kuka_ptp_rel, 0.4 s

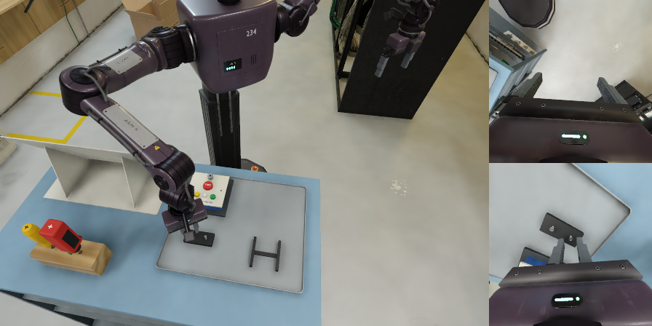R joints 106 56 -124 91 -69 9 -54, 500 -353 53, -1 0 -100, -3 -100 0, 24. L joints 7 134 -8 109 -75 42 108, 366 464 292, 0 0 -100, 0 100 0, 110. Torso joints 774. Base. Camera 900 -367 822, -57 28 -78, 45 89 -1

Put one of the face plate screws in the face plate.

R: PTP_REL {A1 -0.39, A2 -0.32, A3 -0.06, A4 -0.63, A5 0.33, A6 0.10, A7 -0.23}
L: PTP_REL {A1 -0.15, A2 0.01, A3 0.09, A4 -0.07, A5 0.03, A6 0.01, A7 0.03}
